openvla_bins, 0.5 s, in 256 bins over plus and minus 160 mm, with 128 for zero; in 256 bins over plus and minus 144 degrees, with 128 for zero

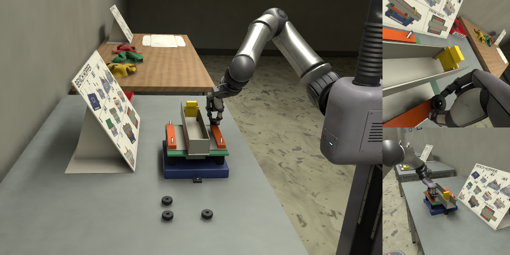R 71 -26 1143, -3 93 37, -52 -33 79, 16, tips 14 20 105, 13 58 105, 6 37 53, -8 36 47. Base. Camera 522, 4 -92 -38

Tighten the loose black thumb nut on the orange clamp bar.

131 124 126 130 76 107 65 128 127 128 127 130 128 128 127 134 128 127 134 128 128 128
